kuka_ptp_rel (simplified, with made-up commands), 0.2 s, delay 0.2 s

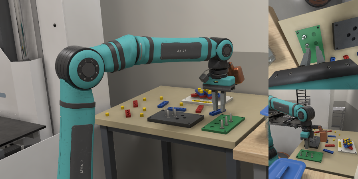R joints 9 3 94 1 82 -22, 684 -101 75, 0 1 -100, -21 98 1, 18. Camera -495 -1001 549, 63 74 -25, 74 -66 -8

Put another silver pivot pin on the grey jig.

; hold
